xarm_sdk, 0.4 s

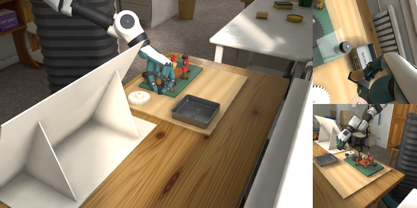R 343 -624 75, -3 -41 -91, 100 -8 0, 6, tips 15 37 123, 23 56 125, 6 60 125, -10 42 56, -22 41 51. Base. Camera 305 -1421 550, 3 83 -56, 100 -3 1
arm.set_servo_cartesian([342.9, -624.2, 75.1, 179.9, 24.1, 85.6])
arm.set_gripper_position(56)
arm.move_thumb(15.4, 36.8, 123.3)
arm.move_index(23.3, 55.8, 124.7)
arm.move_middle(5.8, 60.4, 124.6)
arm.move_ring(-10.0, 42.4, 56.1)
arm.move_little(-21.8, 41.5, 51.4)
base.move(0.0, 0.0, 0.0)

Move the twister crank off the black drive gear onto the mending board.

arm.set_servo_cartesian([343.5, -628.4, 31.5, 179.7, 24.4, 85.7])
arm.set_gripper_position(0)
arm.move_thumb(17.3, 53.8, 116.8)
arm.move_index(21.7, 48.1, 121.5)
arm.move_middle(5.7, 52.5, 120.9)
arm.move_ring(-10.1, 42.6, 55.7)
arm.move_little(-21.1, 40.6, 52.2)
base.move(0.0, 0.1, 0.0)
